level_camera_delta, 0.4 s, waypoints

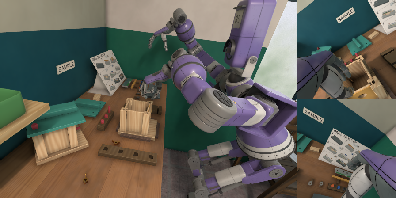R 78 151 1056, 0 100 0, -93 0 38, 96, tips 15 -12 123, 21 106 124, 4 106 125, -13 107 122. L 42 315 662, -3 100 4, 100 3 -7, 23, tips 15 -28 124, 24 -66 125, 7 -65 125, -10 -40 66. Base. Camera 516, 5 45 89, 99 -11 0

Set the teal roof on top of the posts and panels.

R499500500 L500500500500500500501t500500500i500500500m500500500r500500500 B559498501
